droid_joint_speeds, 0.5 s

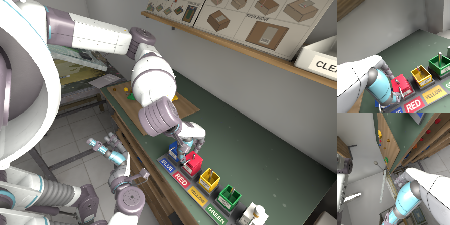R joints -6 44 -32 128 120 -39 37, 224 25 907, -29 82 50, 51 57 -64, 119, tips 21 -14 152, 30 130 154, 6 130 155. L joints 92 8 -102 120 33 -104 118, 469 -184 880, 1 -3 -100, -99 -11 0, 28, tips 21 -24 153, 22 -89 155, 9 -56 78. Torso joints 493. Base. Camera 171 -463 1395, 45 63 -63, 83 -56 3

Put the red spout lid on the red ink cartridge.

[0.00, 0.00, 0.00, 0.00, 0.00, 0.00, 0.00, 0.00, 0.000, 0.000, 0.000, 0.000, 0.000, 0.000, 0.000, 0.000, 0.000, -0.01, 0.00, 0.00, -0.01, -0.01, 0.00, -0.01, 0.90, 0.000, 0.000, 0.000, 0.000, 0.000, 0.000, 0.000, 0.000, 0.000, 0.000, 0.000, 0.000, 0.000]
